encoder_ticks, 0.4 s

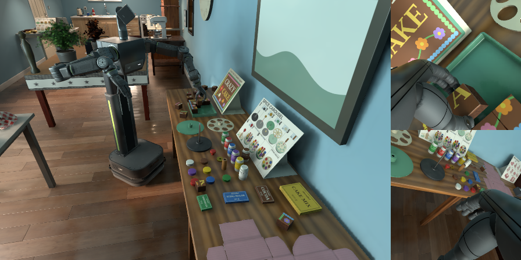R joints 126 104 -114 134 -108 72 -148, 393 -379 288, 0 0 -100, 100 0 0, 81, tips 13 -10 103, 18 89 104, 3 90 105, -11 90 102, -24 88 86. L joints 81 30 -104 75 63 -70 93, 603 177 92, -20 -15 -97, -76 -60 25, 36, tips 13 -13 104, 19 -62 105, 6 -61 105, -9 -35 48, -18 -35 44. Torso joints 776. Base. Camera 1364 -1234 806, -42 74 -53, 87 50 2
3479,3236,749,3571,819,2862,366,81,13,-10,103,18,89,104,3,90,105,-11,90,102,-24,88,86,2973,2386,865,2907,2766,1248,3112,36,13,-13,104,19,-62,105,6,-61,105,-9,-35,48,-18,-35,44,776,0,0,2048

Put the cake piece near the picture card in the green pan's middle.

3479,3236,749,3571,819,2862,367,81,13,-10,103,18,89,104,3,90,105,-11,90,102,-24,88,86,2955,2385,865,2890,2760,1273,3102,21,13,-21,103,19,-58,104,6,-57,104,-9,-35,47,-18,-35,44,776,0,0,2048
